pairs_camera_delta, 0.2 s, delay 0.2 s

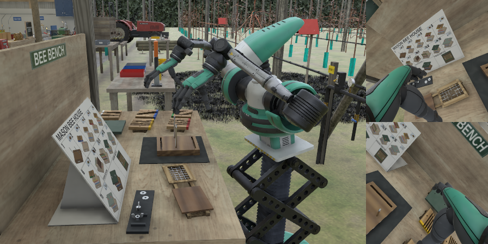R -84 -156 1509, -1 95 31, -95 9 -30, 96, tips 15 -36 106, 21 130 107, 4 130 108, -13 131 105, -31 125 83. L 30 -48 1121, -1 95 31, 95 -9 30, 96, tips 15 12 123, 21 -106 124, 4 -106 125, -13 -107 122, -28 -104 102. Base. Camera 547, 0 -95 -30

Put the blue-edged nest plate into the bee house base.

R: position x=-2 y=+0 z=+2 rotation rx=-0.2 ry=+0.0 rz=-0.1 thumb thumb_x=+0 thumb_y=+0 thumb_z=+0 index index_x=+0 index_y=+0 index_z=+0 middle middle_x=+0 middle_y=+0 middle_z=+0 ring ring_x=+0 ring_y=+1 ring_z=+0 little little_x=+0 little_y=+1 little_z=+0 | L: position x=-2 y=+0 z=+2 rotation rx=-0.2 ry=+0.0 rz=-0.2 | base forward=+38 left=-58 turn_left=-11.4
